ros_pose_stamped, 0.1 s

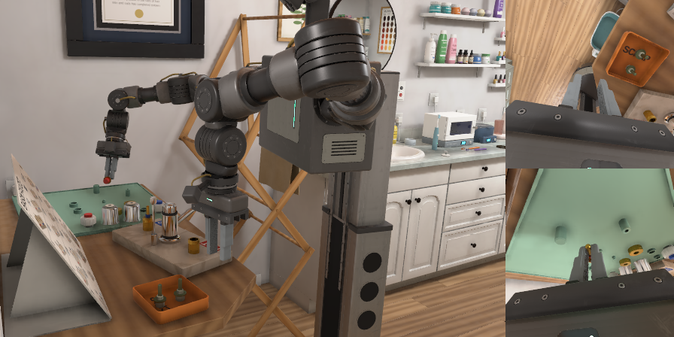R 544 -565 75, 20 44 -88, -91 42 0, 7. L 409 359 161, 0 0 -100, 43 -90 0, 28. Base. Camera 663 1221 550, -34 -91 -24, -94 34 3
right_pose: {position: {x: 0.5440, y: -0.5655, z: 0.0752}, orientation: {x: -0.524, y: 0.815, z: 0.133, w: 0.210}}
right_gripper: {position: 0.0068}
left_pose: {position: {x: 0.4089, y: 0.3588, z: 0.1609}, orientation: {x: -0.976, y: -0.219, z: 0.001, w: 0.001}}
left_gripper: {position: 0.0279}
base: {forward: 0.0000, left: 0.0000, turn_left: 0.000}

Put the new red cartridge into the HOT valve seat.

right_pose: {position: {x: 0.5422, y: -0.5654, z: 0.0804}, orientation: {x: -0.574, y: 0.797, z: 0.110, w: 0.153}}
right_gripper: {position: 0.0003}
left_pose: {position: {x: 0.4086, y: 0.3589, z: 0.1607}, orientation: {x: -0.976, y: -0.219, z: 0.001, w: 0.000}}
left_gripper: {position: 0.0284}
